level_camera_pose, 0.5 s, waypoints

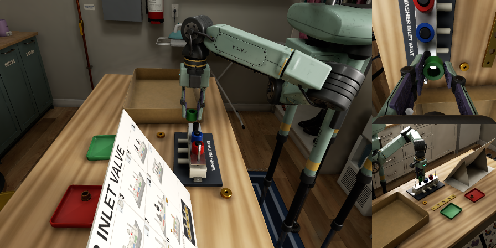R 33 361 667, -1 100 0, -100 -1 -2, 33. Base. Camera 1383, 2 52 85, 100 -4 0
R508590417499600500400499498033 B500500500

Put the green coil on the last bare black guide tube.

R512592416500600500400500498028
